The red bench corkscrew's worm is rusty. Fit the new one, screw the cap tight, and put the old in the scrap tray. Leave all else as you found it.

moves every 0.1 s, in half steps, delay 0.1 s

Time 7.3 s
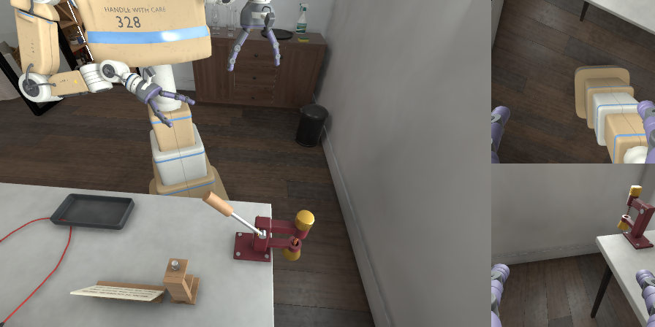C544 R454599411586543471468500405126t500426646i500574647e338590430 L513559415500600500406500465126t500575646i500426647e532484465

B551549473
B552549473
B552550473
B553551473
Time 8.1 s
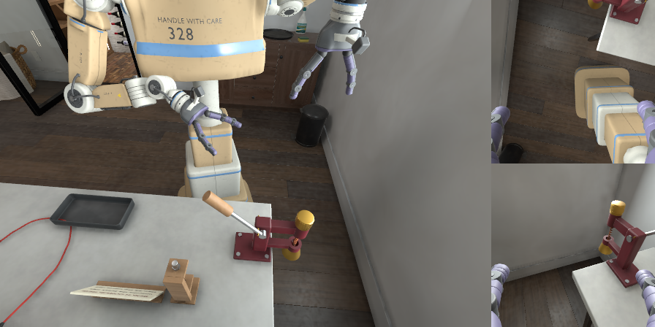C544 R493599379580543459454500411126t500426646i500574647e380590416 L552559374500600500402500480126t500575646i500426647e578484420

B541540479
B538537481
B535534482
B530529484
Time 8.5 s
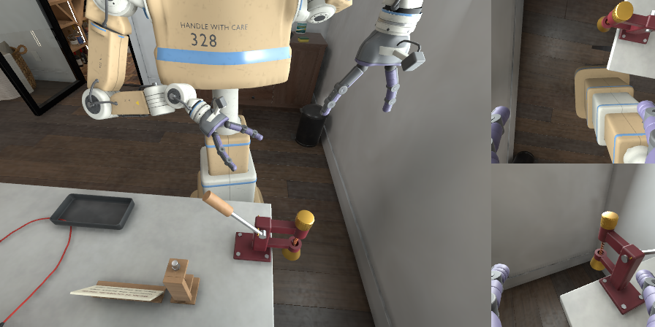C544 R507599365578543454449500414126t500426646i500574647e396590408 L566559356500600500401500485126t500575646i500426647e594484401

B526525486
B522521489
B517517491
B512512494
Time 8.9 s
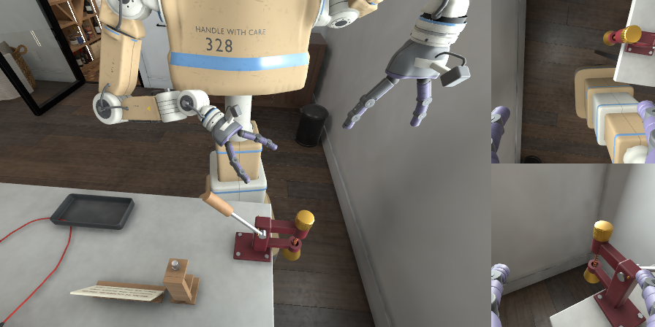C544 R514599357576543452446500416126t500426646i500574647e405590403 L573559346500600500401500489126t500575646i500426647e603484390

B507507496
hold
hold
hold
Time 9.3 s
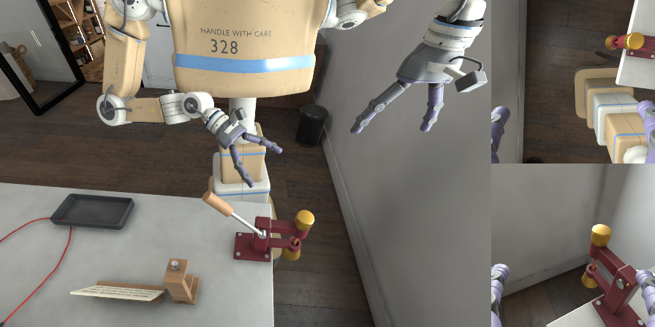C544 R515599355576543451446500416126t500426646i500574647e407590402 L574559344500600500401500490126t500575646i500426647e605484388

hold
hold
L496504500500504500500t500491500i500510500
L488508497500508500500t500488500i500512500e487498494
